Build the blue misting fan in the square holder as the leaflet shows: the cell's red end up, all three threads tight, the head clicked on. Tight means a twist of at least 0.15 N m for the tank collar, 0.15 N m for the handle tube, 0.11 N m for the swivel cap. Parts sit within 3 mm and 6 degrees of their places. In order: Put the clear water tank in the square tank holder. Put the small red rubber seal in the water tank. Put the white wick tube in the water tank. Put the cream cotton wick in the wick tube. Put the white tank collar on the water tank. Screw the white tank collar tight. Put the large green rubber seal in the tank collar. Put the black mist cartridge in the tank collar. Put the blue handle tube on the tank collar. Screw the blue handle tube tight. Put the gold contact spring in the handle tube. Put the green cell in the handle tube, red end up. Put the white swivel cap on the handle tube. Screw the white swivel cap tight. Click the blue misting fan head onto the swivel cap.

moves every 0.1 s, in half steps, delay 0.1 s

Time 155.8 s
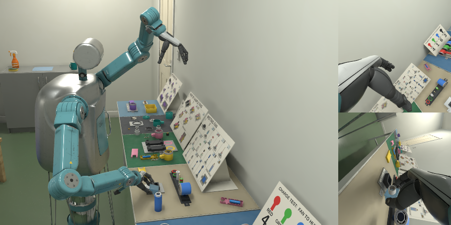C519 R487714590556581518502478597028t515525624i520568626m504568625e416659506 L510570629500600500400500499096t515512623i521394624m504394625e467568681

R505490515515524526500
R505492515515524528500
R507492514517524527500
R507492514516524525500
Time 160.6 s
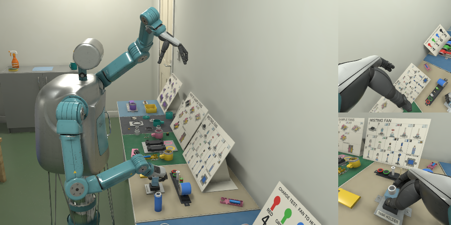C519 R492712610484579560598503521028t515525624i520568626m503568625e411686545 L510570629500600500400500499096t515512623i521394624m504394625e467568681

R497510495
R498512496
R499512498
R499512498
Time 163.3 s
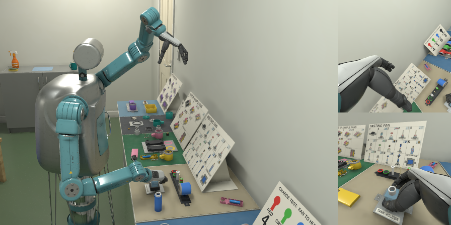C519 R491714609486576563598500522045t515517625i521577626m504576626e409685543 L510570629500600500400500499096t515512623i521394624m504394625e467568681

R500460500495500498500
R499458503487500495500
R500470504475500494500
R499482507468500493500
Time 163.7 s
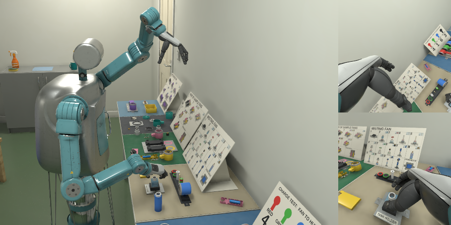C519 R491707610489583555598499521045t515517625i521577626m504576626e411685544 L510570629500600500400500499096t515512623i521394624m504394625e467568681

R498488505464500495500
R500488504464500493500
R500488504465500492500
R500488504465500492500
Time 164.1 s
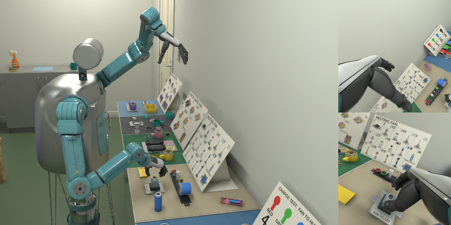C519 R491705610493594533598500521045t515517625i521577626m504576626e416686548 L510570629500600500400500499096t515512623i521394624m504394625e467568681

R498488505464500493500
R498488505466500494500
R500490504471500494500
R500492504475500494500
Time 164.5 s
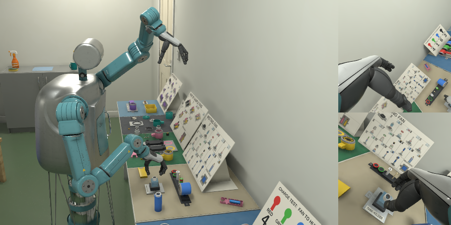C519 R491703610498600509598500521045t515517625i521577626m504576626e422686553 L510570629500600500400500499096t515512623i521394624m504394625e467568681

R499494503481500498500
R499498503488498499500
hold
R500500500500500500500
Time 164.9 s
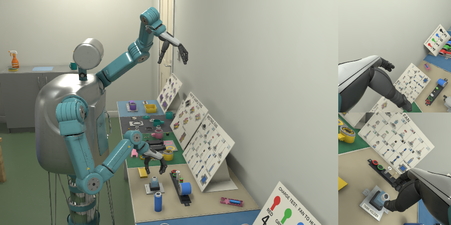C519 R491702610500600500598500522045t515517625i521577626m504576626e425686555 L510570629500600500400500499096t515512623i521394624m504394625e467568681

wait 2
Ri501500500
Rt500498500i501503500m500501499
Rt500489501i501512501m500508500
Rt500479500i502522500m501519501
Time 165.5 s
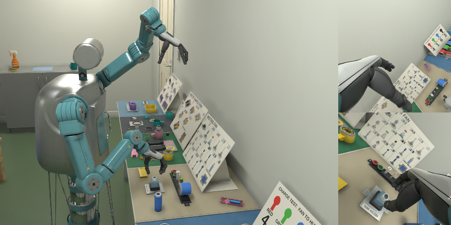C519 R491702610500600500598500522050t515515625i521580626m504578625e425686555 L510570629500600500400500499096t515512623i521394624m504394625e467568681

Rt500474499i502524499m502526501
Rt500480497i502515498m502522499
Ri501509498
Rt500495499
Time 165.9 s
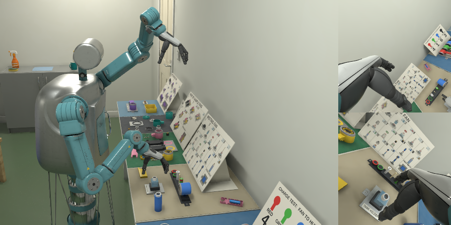C519 R491702610500600500598500522096t515490623i524604625m506604626e425686555 L510570629500600500400500499096t515512623i521394624m504394625e467568681

Rm500502500
hold
R500498500t500508502i500498501m500497500
R501492502t500512502i500492501m500491500
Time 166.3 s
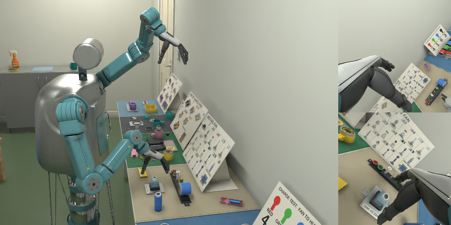C519 R491702610500600500598500522096t515488623i524606624m506606625e425686555 L510570629500600500400500499096t515512623i521394624m504394625e467568681

R505482506t500511501i500488501m500488500e521494501
R515480522t500512500i500488500m500488500e545488501
R528484540t500510500i500489500m500488500e567480506
R541500560500502500500t500511500i500488500m500488500e576474517
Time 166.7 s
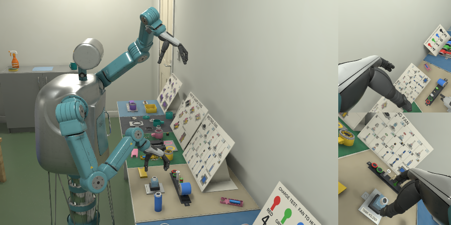C519 R494699614500600500598500522073t515504625i524591625m506591625e433684556 L510570629500600500400500499096t515512623i521394624m504394625e467568681

R549514572t500512500i500488500m500488500e566474538
R552522579t500503500i500499500m500499500
R553524581t500510499i500497500m500497499
R553528581502502499500t500501500i500496500m500496500
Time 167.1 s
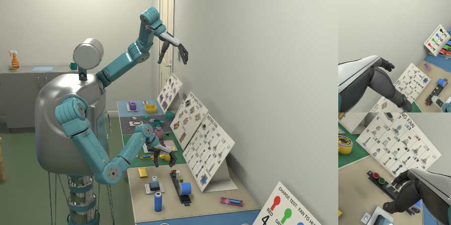C519 R505703630499600500598501521056t515513625i524584626m506584625e445679567 L510570629500600500400500499096t515512623i521394624m504394625e467568681

R551530582t500503500i500495500m500495500e545468558
R545534572i500499500m500499500e554460539
R536538554t500511498i500496499m500496499e548460526
R522536534502500499500t500501500i500499500m500499500e527474516
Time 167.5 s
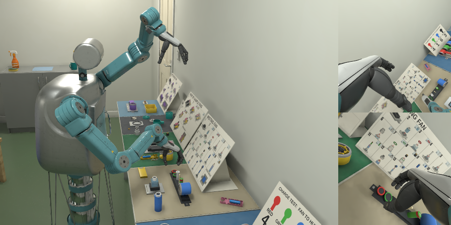C519 R515710645499600499598501520047t515517624i524579625m506579625e455671577 L510570629500600500400500499096t515512623i521394624m504394625e467568681

R511526515t500506500i500496500m500496500e514488507
R503516505t500495501i500501501m500500501e508494498
Re508494494
R500502500i500501500
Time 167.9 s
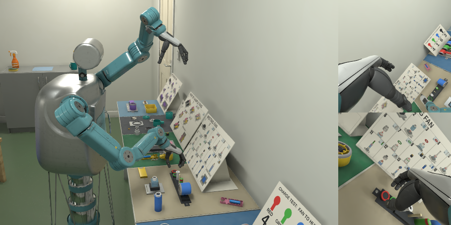C519 R516714647500600500598500519044t515518625i524577626m506577625e457669577 L510569629500600500400500499096t515512623i521394624m504394625e467568681

Re510494493
hold
hold
hold
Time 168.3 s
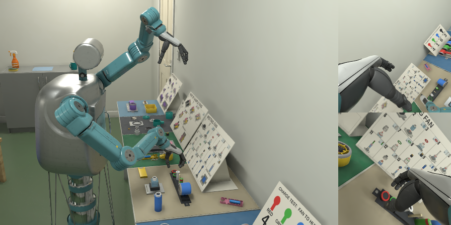C519 R516714647500600500598500520046t515516625i524577625m506577626e458668576 L510570629500600500400500499096t515512623i521394624m504394625e467568681

R501506502e504496500
R503516501e506492499
R505528502e509490500
R504536500e509492500
R503532501e509494500
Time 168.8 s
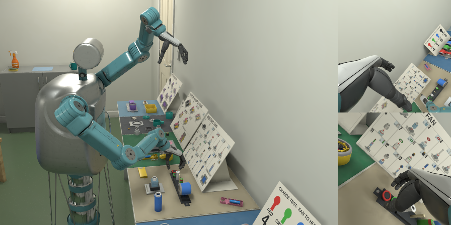C519 R517718647500600500598500520046t515516625i524577625m506577626e460667576 L510570629500600500400500499096t515512623i521394624m504394625e467568681

R500520500e506494499
R500508500e504496500
Re502498499
R500502500
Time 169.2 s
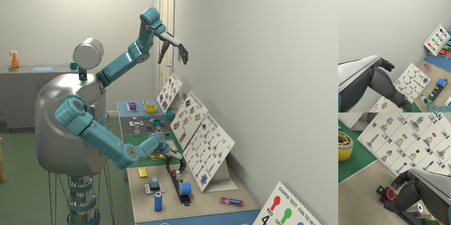C519 R517722647500600500598500520046t515516625i524577625m506577626e461666576 L510569629500600500400500499096t515512623i521394624m504394625e467568681

hold
hold
Rt500506500i500495500m500495500
R499500503e506494499
Rt500506500i500495500m500494500e509492500
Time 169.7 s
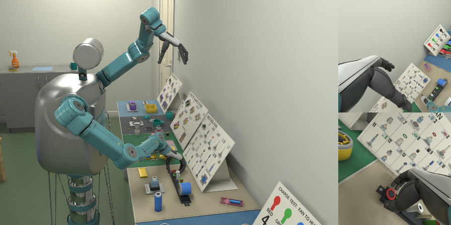C519 R517722647500600500598500520039t515520625i524574625m506574626e461665576 L510570629500600500400500499096t515512623i521394624m504394625e467568681

Rt500505500i500495500m500494500
Rt500505500i500495500m500494500
Rt500505500i500495500m500494500
Rt500505500i500495500m500494500
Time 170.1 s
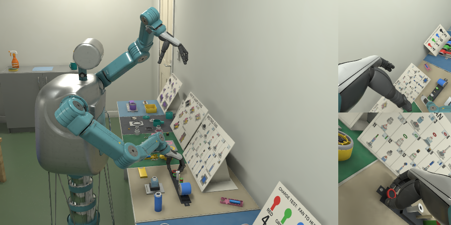C519 R517722648500600500598500520029t515525625i524569625m506568626e462665576 L510570629500600500400500499096t515512623i521394624m504394625e467568681

Rt500500499i500495500m500499500
Ri500494500
Rt500506498i500499499m500497498
Rt500511498i500499499m500495498
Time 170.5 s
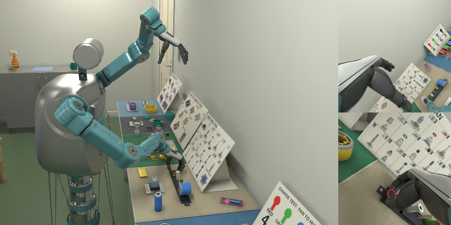C519 R517722648500600500598500520026t515524624i524565626m506566626e462665576 L510570629500600500400500499096t515512623i521394624m504394625e467568681

Rt500508499i500501499m500497499
Rt500507499i499498499m500497499
Rm500496499
hold
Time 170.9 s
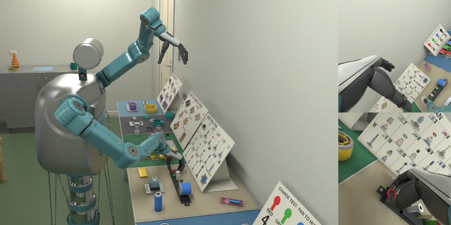C519 R517722648500600500598500520025t515526624i524566625m506566626e462665576 L510570629500600500400500499096t515512623i521394624m504394625e467568681

Rt501507499
hold
hold
R500486500
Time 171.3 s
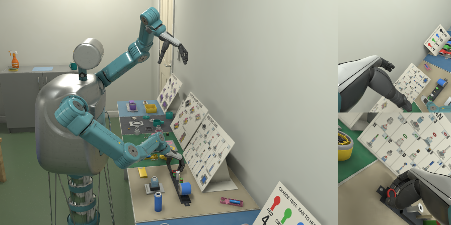C519 R517722648500600500598500520025t516526625i524566625m506566626e462665576 L510570629500600500400500499096t515512623i521394624m504394625e467568681

R499470498
R495448489499496498500
R485432478499494498500
R470434454500492500500
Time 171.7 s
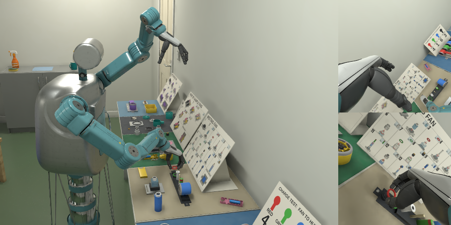C519 R515712645501600500598499522025t516526625i524566625m506566626e464664571 L510570629500600500400500499096t515512623i521394624m504394625e467568681

R455450433499492503500t500508498i500497499m500495498
R446466417499492503500t500509498i500496499e490502403
R441478411498492501500m500494498e480500397
R437484408498492501500e471500396
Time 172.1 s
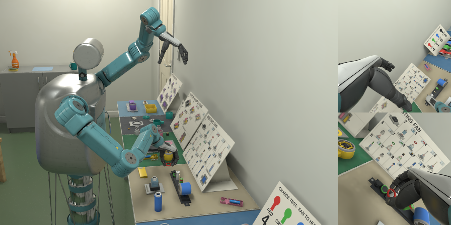C519 R505703630501600500596499528025t516527624i524566625m506566625e461664552 L510570629500600500400500499096t515512623i521394624m504394625e467568681

R438488410499490503500e466496399
R444500418499492503500e461494408
R452512430499494503500e460492424
R468522455498496501500
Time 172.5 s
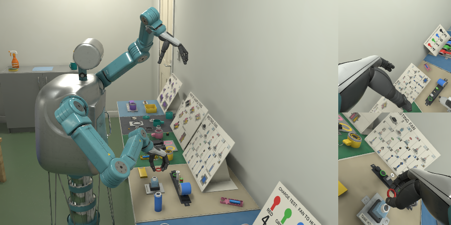C519 R493703613500600500594500533024t516527624i524566625m506566625e453663533 L510569629500600500400500499096t515512623i521394624m504394625e467568681

R486524480500496500500
R497518495
hold
R500502500
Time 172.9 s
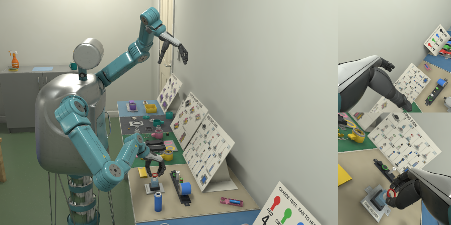C519 R491706610500600500594500535024t516527624i524566625m506566625e451663530 L510570629500600500400500499096t515512623i521394624m504394625e467568681

hold
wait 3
R504506503494500516500
R507514506488500530500
R510512507487500535500
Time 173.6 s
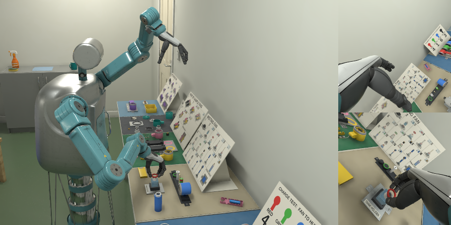C519 R492708610490599496593511535024t516527624i524566625m506566625e454663533 L510569629500600500400500499096t515512623i521394624m504394625e467568681

R508508503488500532500
R505504502489500529500
R505502502491500524500
R503502501495500513500
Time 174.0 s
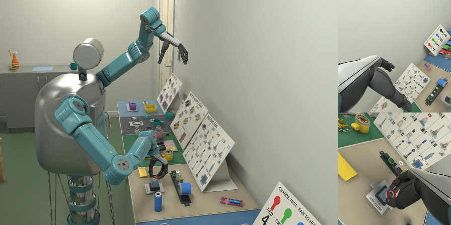C519 R492709611469594489589533533024t516527624i524566625m506566625e460661539 L510570629500600500400500499096t515512623i521394624m504394625e467568681

R500502500
R496502497
R495502498
R495502498502500495500
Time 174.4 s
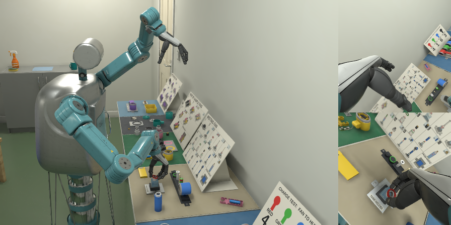C519 R492709610468594488588535533024t516527624i524566625m506566625e460661540 L510570629500600500400500499096t515512623i521394624m504394625e467568681

R495502498505500487500
R495502498508500479500
R495502498510500473500
R494502496512500470500
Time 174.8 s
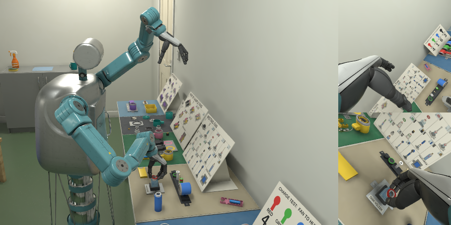C519 R491710610481598493592521534024t516527624i524566625m506566625e456663535 L510570629500600500400500499096t515512623i521394624m504394625e467568681

R495502498512500470500e470508468
R496504500509498476500
R498504501506498484500
R500502500503500492500
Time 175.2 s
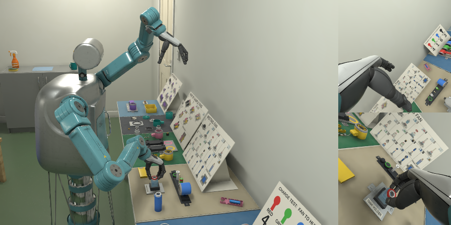C519 R491710610497600499593503535024t516527624i524566625m506566625e451664531 L510570629500600500400500499096t515512623i521394624m504394625e467568681

hold
hold
Rt501507499i499498500m500496499
Rt500502500i500499500m500499500
Rt500499500i500501500m500501500
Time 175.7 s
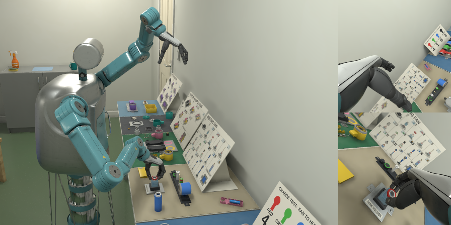C519 R491710610499600500594501535025t516526625i524566625m506566626e450664530 L510570629500600500400500499096t515512623i521394624m504394625e467568681

Rt500499500m500501500
Rt500498500i500502500m500502500
Rt500498500i500503500m500502500
Rt500494500i500506500m500507500
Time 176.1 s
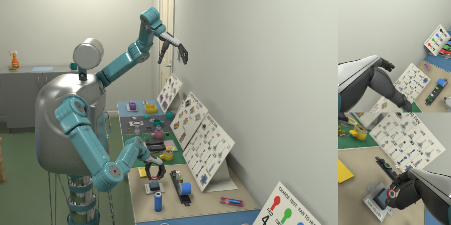C519 R491710610499600500594501535029t516524625i524568625m506568626e450664530 L510570629500600500400500499096t515512623i521394624m504394625e467568681

hold
Ri500504500
hold
Rt500500499m500500499
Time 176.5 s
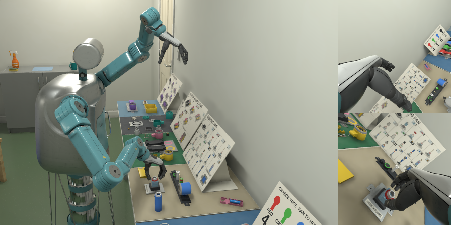C519 R491710610499600500594501535040t515519624i524574625m506574625e450664530 L510570629500600500400500499096t515512623i521394624m504394625e467568681

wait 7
R500498500
R500488500
R503476501
R510462507500502500500
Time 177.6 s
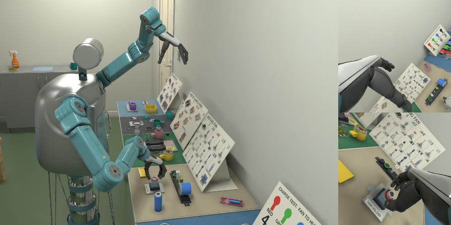C519 R491709610499600500594501535040t515519624i524574625m506574625e451664530 L510570629500600500400500499096t515512623i521394624m504394625e467568681

R523454516
R548460533500504500500
R570476547500506500500
R584486553500506500500e549486568
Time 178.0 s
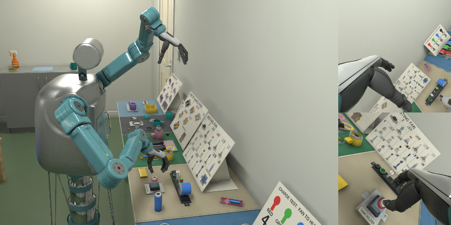C519 R498701615499600500594501533040t515519624i524574625m506574625e458662538 L510569629500600500400500499096t515512623i521394624m504394625e467568681

R585492555500506500500e547482568
R576504550
R563516541501504497500
R538522524501504497500
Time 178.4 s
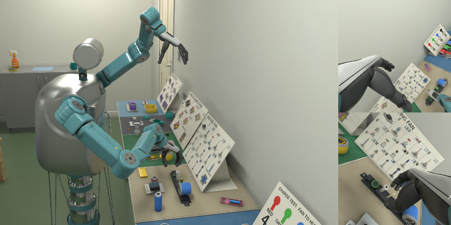C519 R515700626499600500595501530040t515519624i524574625m506574625e466659552 L510570629500600500400500499096t515512623i521394624m504394625e467568681

R516522510
R505516502
R502508499
hold
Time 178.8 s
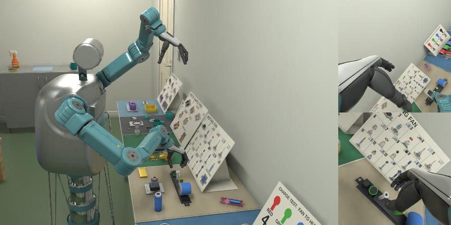C519 R519704628499600500596501528040t515519624i524574625m506574625e466660554 L510570629500600500400500499096t515512623i521394624m504394625e467568681

hold
hold
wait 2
R503508501t500504500i500496500m500496500
R507520501
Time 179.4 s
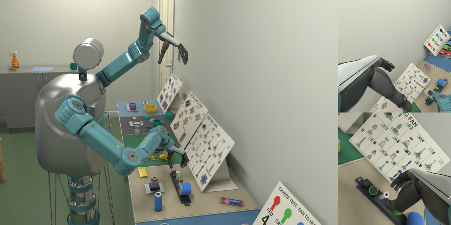C519 R519704628500600500596500528039t515520624i524573625m506574625e465660554 L510570629500600500400500499096t515512623i521394624m504394625e467568681

R510536502m500496500
R508546503t499500500i499500500m501500500
R505542502t500504500i499498500m500498500
R502528499t500498500i500501500m500501500
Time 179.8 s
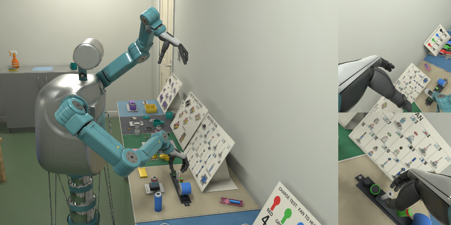C519 R520713629499600500596501528033t515523624i524570625m507571625e464663556 L510570629500600500400500499096t515512623i521394624m504394625e467568681

R500514500t500503500i500498500m500498500
R500504500t500500501i501500500m500499500
Rt500503500i500499500
Rt500506499i500497499m500497499
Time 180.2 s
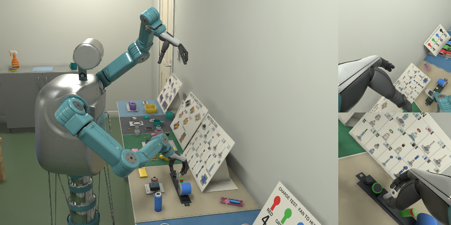C519 R521714629500600500596500528030t515524624i524569625m506569625e463663556 L510570629500600500400500499096t515512623i521394624m504394625e467568681

Rt499500500i500500501m500501500
R500500500t500504500i500496500m500496500
hold
Ri500494500
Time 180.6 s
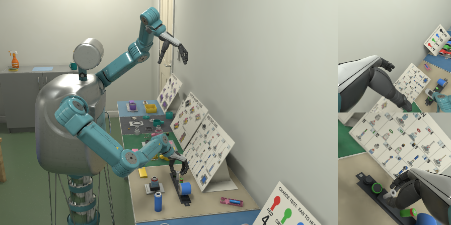C519 R521714629500600500596500528023t515528624i524566625m506566625e463663556 L510570629500600500400500499096t515512623i521394624m504394625e467568681

Rt500504500m500496500
R501500502i500496500m500496500
Rt500503500i500495500m500496500
Rt500503500i500495500m500496500
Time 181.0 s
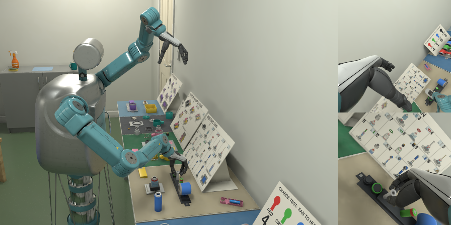C519 R521715629500600500596500528014t515532624i524561625m506562625e463663556 L510570629500600500400500499096t515512623i521394624m504394625e467568681

Rt500504500i500495500m500496500
Rm500496500
Ri500499500m500499500
Rt500503499i499497499
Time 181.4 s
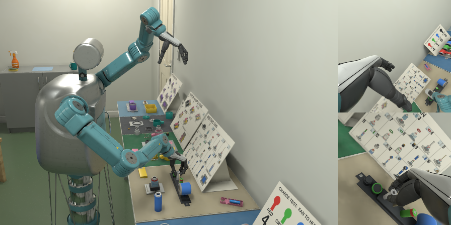C519 R521714629500600500596500528009t515534624i524557626m506558625e463663556 L510570629500600500400500499096t515512623i521394624m504394625e467568681

Rt501508497i499495498m500498498
Rt501510497i499494498m500496498
Rt501508497i499495498m500497498
Rm500497499
